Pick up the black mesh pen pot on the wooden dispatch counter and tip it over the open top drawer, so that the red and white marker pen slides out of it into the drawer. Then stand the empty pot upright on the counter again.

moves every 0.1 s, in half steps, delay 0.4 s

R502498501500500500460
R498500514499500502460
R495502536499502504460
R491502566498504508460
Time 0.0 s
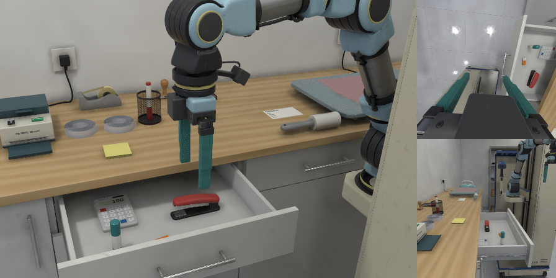C526 R493598415500600501462499593080e567533465

R487504590497504510463
R486506604497504512500
R485508606497506512500
R485506606497506512500
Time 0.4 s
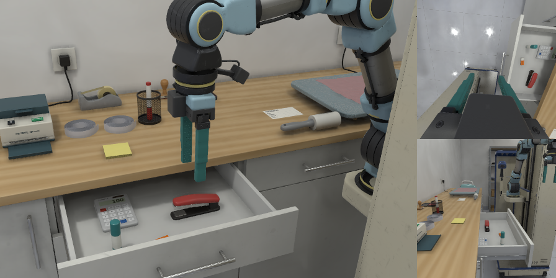C526 R492598420498600500463499593052e569532467

R483506605499504512500
R485506606499504512500
R485506606497506512500
R483506605497506512500
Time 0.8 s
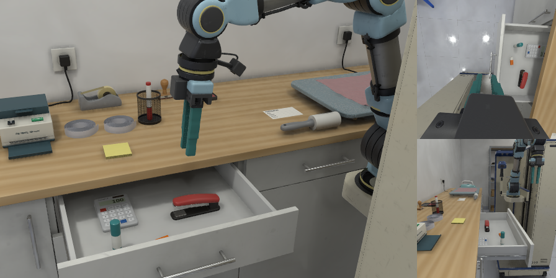C526 R489600442489599498467499594020e578527476

R483506605499506512500
R484506603499504512500
R485506606498504514500
R483508605496506514500
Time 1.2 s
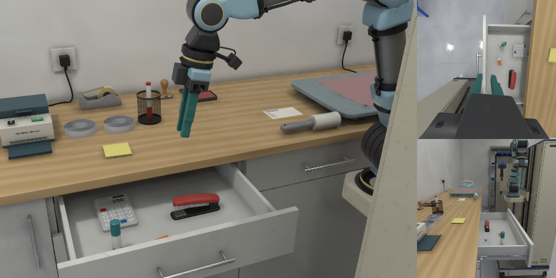C526 R485602465481598496471498596020e585524483

R483508605497506512500
R483508605499506512500
R483508605499504512500
R483508605497504512500
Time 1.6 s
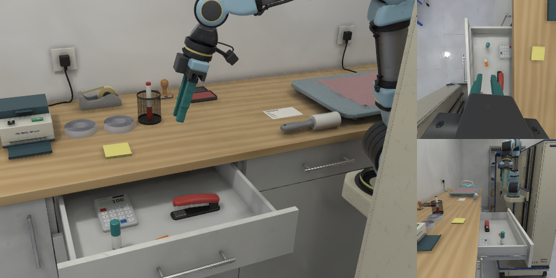C526 R482603488471596496474497597020e588523488

R483508605497506512500
R483506605498506514500
R484508603499506512500
R484508603497506512500
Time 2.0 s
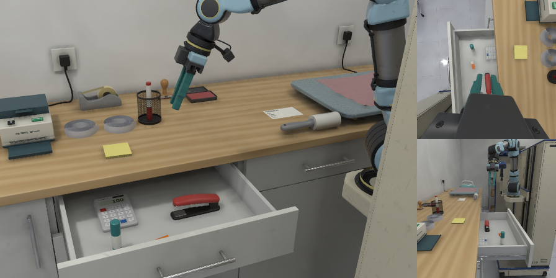C526 R478606511463593495478497598020e587523492

R481510605497504512500
R483510605498504514500
R481508605498506514500
R481508605496506514500
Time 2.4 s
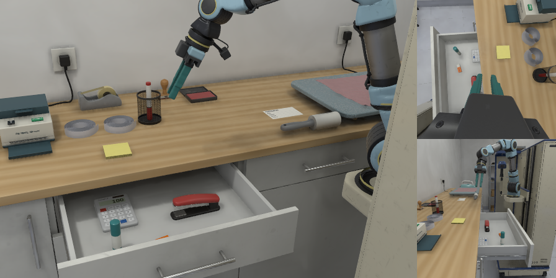C526 R475608534455589495483497598020e582525498

R482512603497506512500
R482510603499506512500
R480510602498504514500
R481512605498504514500
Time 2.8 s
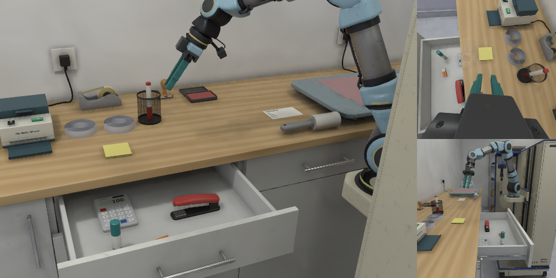C526 R471610557446584495487497599020e576529508

R479514604497506512500e469544562
R478516602497506512500e469550564
R476518599498506514500e474556570
R479520596499506512500
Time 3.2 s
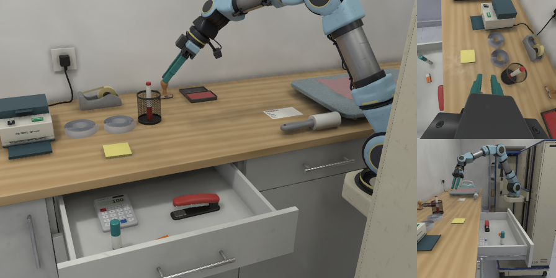C526 R467613580439579495490498599020e569536521

R476520585497504510500
R479522567
R482522545501502504500
R485516525
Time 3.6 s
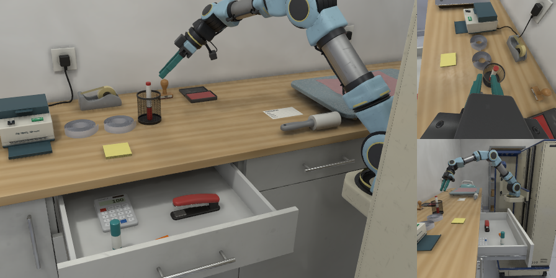C526 R462617603432573497494500600020e563547536

R491510510
hold
R501500498500500500500
R501498498
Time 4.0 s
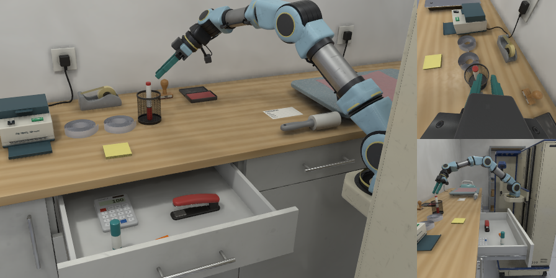C526 R458622615429571497496500600020e558559548

hold
hold
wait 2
R502496499
hold
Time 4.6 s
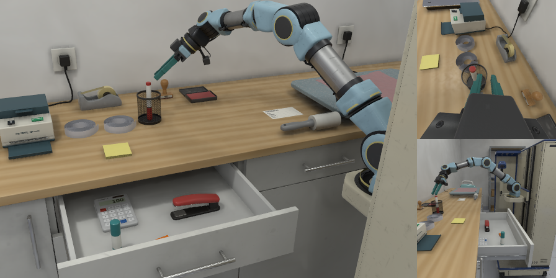C526 R457623616429571497496500600020e557561549

hold
R501502498
R494520498
R488536499
R488536499
R490522497
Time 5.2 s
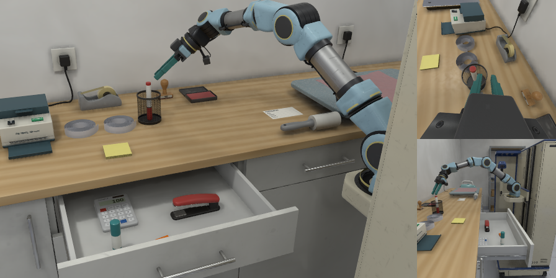C526 R457623616429571497496500600020e557561549

R494510498
hold
hold
hold
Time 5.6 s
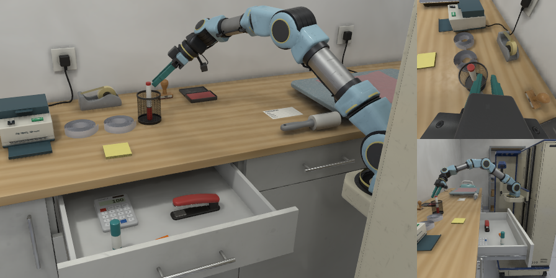C526 R455630616429571497496500600020e556564550

R492510498
R484524498
R480532497
R484528500
R485520500
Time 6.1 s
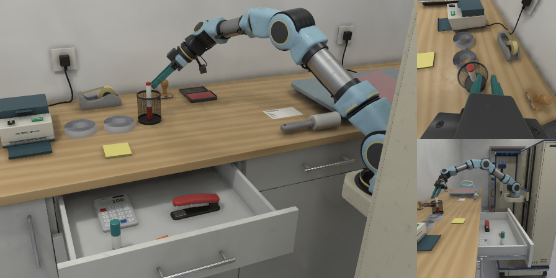C526 R454631616429571497496500600020e555565550

R490514499
hold
R501500498
R501498498500500500480
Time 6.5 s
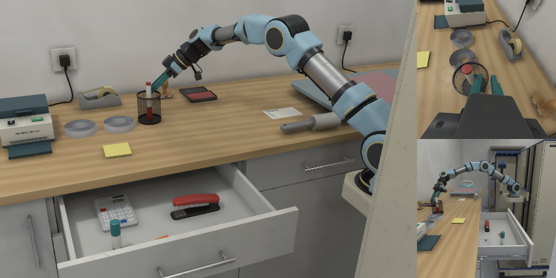C526 R450638616429571497496500600020e552569552

hold
hold
hold
hold
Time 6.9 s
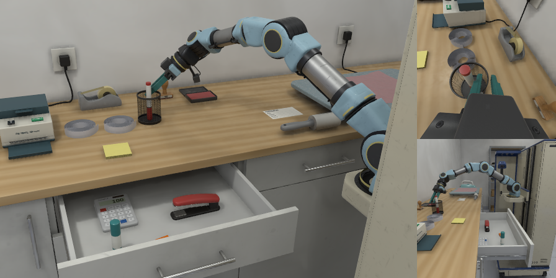C526 R448639616429571497496500600019e551571552

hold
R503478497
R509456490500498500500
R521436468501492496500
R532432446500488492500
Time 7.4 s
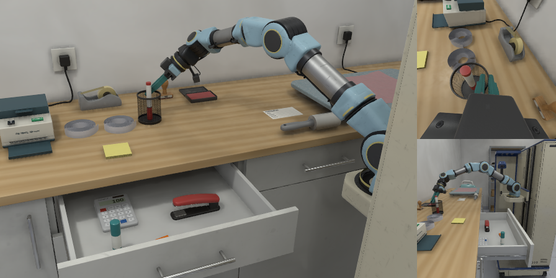C526 R448639616429571497496500600007e551571552

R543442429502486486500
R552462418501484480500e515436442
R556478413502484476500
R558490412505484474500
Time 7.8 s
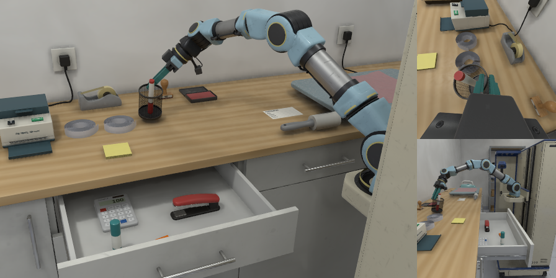C526 R451630611431572495492500600011e553566549

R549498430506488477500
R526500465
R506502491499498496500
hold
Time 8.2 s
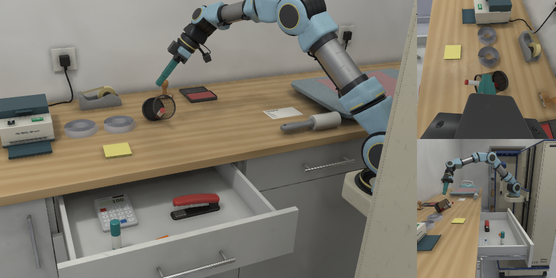C526 R462622593443582489481500598000e557552537

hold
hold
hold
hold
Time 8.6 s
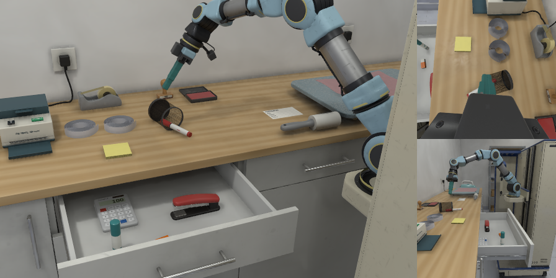C526 R467623587450586488477500597000e559546531

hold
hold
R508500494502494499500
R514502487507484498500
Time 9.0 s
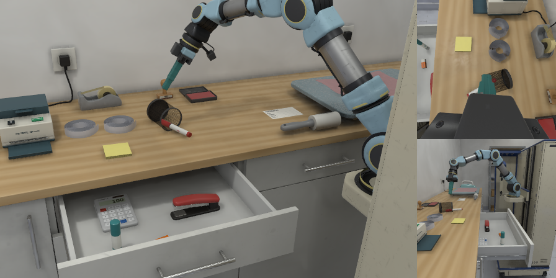C526 R466623587450586488477500597000e559546531

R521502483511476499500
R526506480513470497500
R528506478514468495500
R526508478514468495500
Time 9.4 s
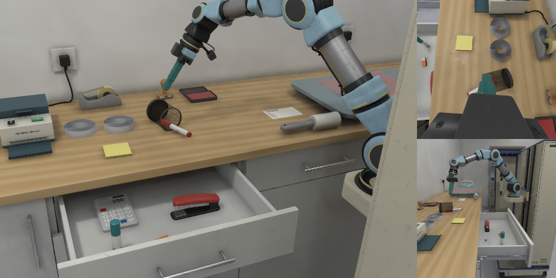C526 R467623586451587488474499596000e559546531

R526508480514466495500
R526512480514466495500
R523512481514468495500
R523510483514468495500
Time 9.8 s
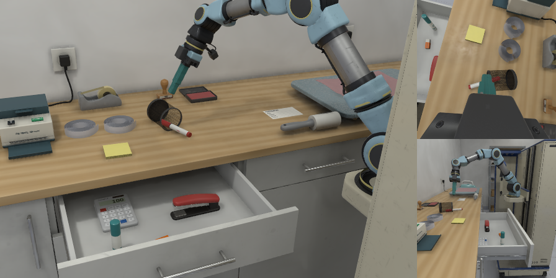C526 R473624582457589486453491588000e562544529

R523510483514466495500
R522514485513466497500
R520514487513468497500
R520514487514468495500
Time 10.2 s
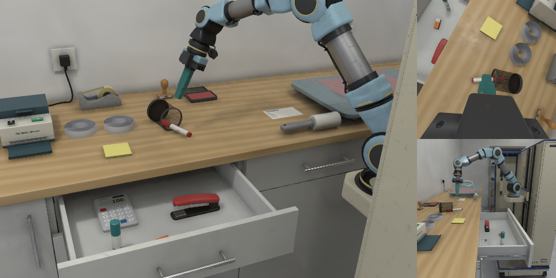C526 R478627578463592485432485572000e564542528

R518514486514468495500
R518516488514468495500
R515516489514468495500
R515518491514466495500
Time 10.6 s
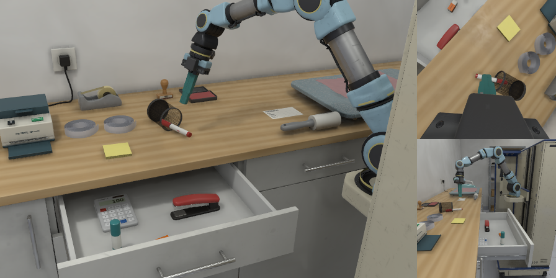C526 R482630574470594486416480551000e565540527

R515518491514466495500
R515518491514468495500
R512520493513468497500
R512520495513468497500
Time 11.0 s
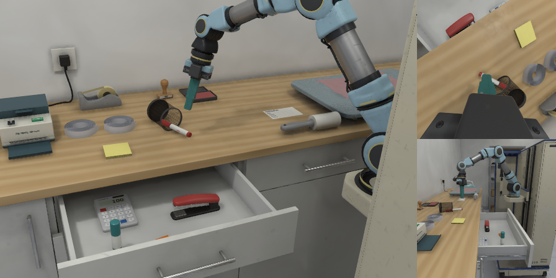C526 R486634572476597489406480526000e566539526

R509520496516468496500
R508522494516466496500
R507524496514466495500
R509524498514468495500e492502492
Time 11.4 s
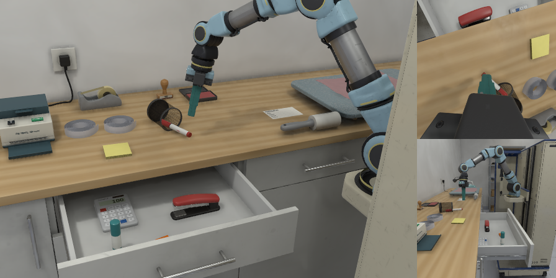C526 R488639570481598494402481500000e566539525

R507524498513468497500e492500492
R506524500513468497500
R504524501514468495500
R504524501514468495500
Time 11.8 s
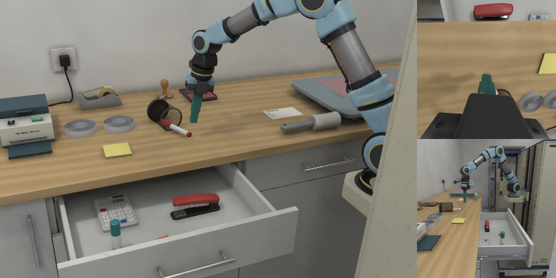C526 R490644569486599500405486473000e565539524

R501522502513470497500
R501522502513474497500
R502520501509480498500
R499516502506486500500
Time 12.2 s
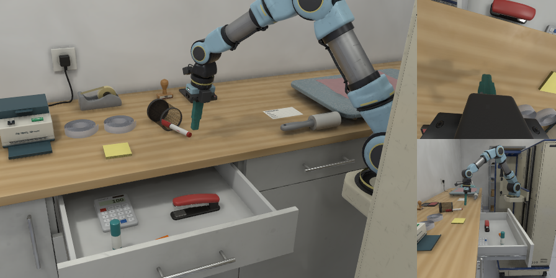C526 R491650569488599507414493449000e563539523

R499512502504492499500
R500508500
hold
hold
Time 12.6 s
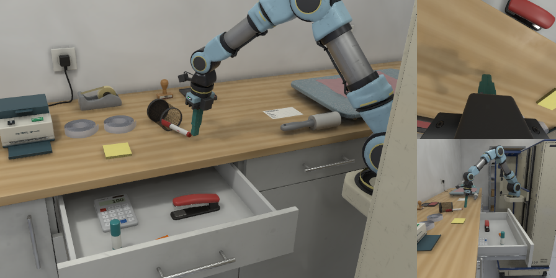C526 R491654570488599512424499435000e562540523

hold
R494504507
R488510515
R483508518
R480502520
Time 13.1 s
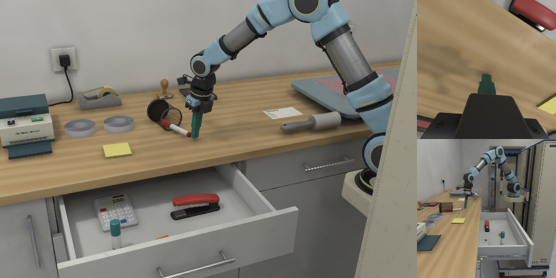C526 R491656570488598513426500433000e561541523

R480500520
R480498520
R481498518
R481496518
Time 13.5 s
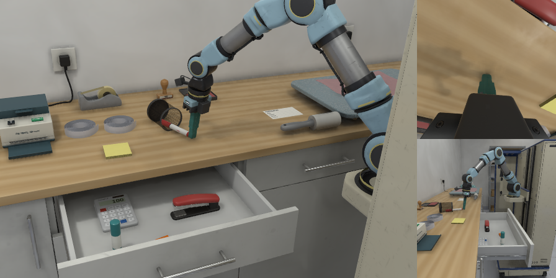C526 R488658573488598513426500433000e559543525

R484498514
R489496512
R493482502503502503500
R498466493507502506500
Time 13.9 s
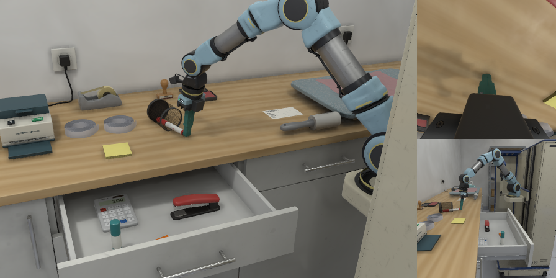C526 R484658577488598513426500433000e556547528

R493450486513504512500
R486444484522508518520
R474442481526510521500
R468446481526508521500
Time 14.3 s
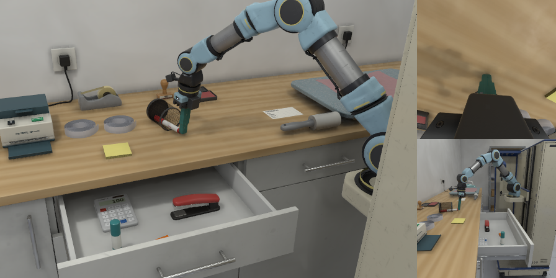C526 R481657579488598514426500433000e555548529

R469458486524508519500
R472470487521508516500
R478484490517506513500
R485490494512504509500
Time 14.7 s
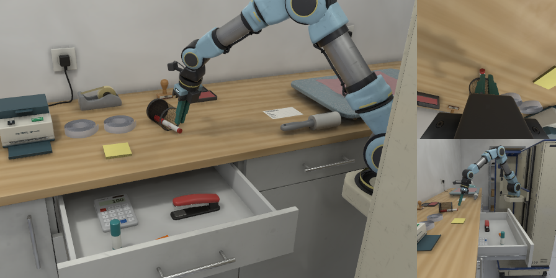C526 R478645576477593529422500437010e559540518

R493496496507502506500
R495498497
hold
hold
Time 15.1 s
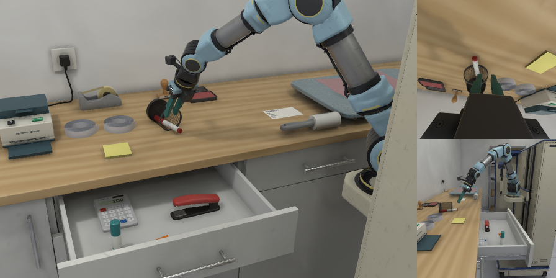C526 R471639573468584544419500441020e558538506

hold
hold
hold
R501500502
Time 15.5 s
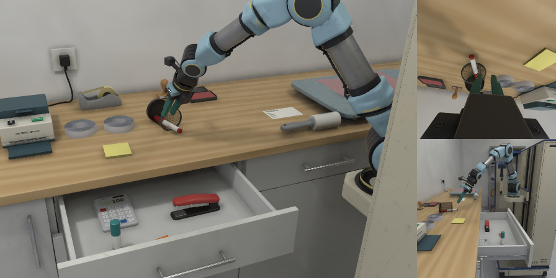C526 R470638573467582547419500442020e556538503

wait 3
R495510511500502500500
R487526526
R482540537500502500500
R479544540500502500500
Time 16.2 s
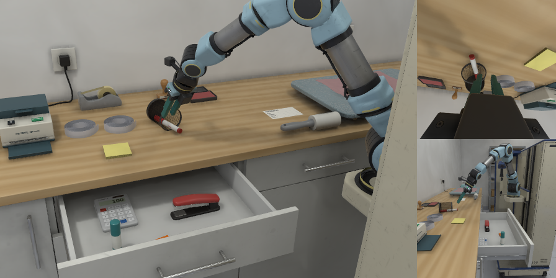C526 R470639573467582547419500442020e556538503

R480540536
R482530528e471530515
R486520521
R490514514
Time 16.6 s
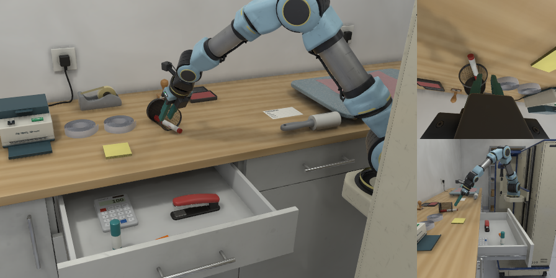C526 R467645579468582547418500443020e552542507

R496508509
R499506504
R499500502
hold
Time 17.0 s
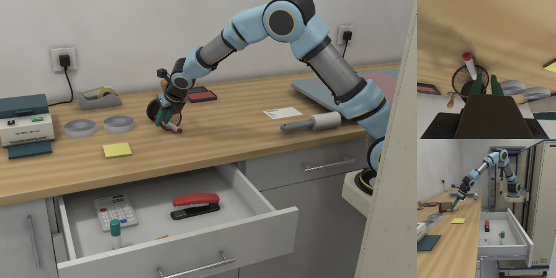C526 R463652585468582547418500443020e545549511

hold
R502498501500500500480
hold
hold
hold
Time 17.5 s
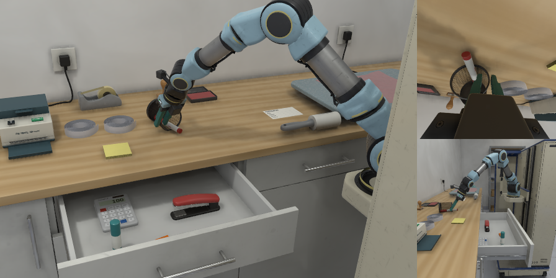C526 R462653586468582547418500443020e544550512

hold
hold
R503476495496500499500
R507456489493502496500
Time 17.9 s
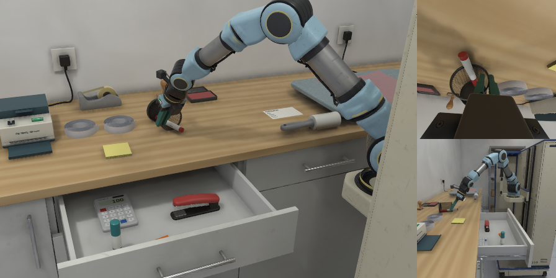C526 R463653586468582547418500443009e544550512

R512442485487512493500
R517444475481520487500
R523448469477522486500
R527458461474524487500
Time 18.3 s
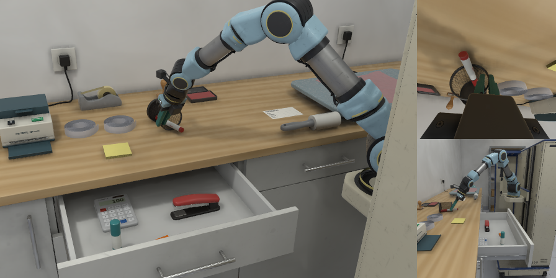C526 R463651585468583546418500443008e545549513

R530464456474526487500
R533470453474526489500
R534476449473524491500
R534480449473524491500
